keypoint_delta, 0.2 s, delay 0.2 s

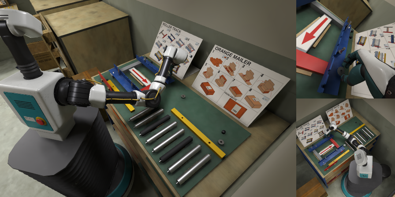R 98 692 885, 0 100 0, -42 0 91, 23, tips 10 26 124, 23 64 125, 7 65 125, -10 40 65, -21 39 59. Base. Camera 757, -5 73 68, 100 6 0

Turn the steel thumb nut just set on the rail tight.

R478500494498500505502499497t509503499i500501500m499499500r500500501l501500500 B500500500
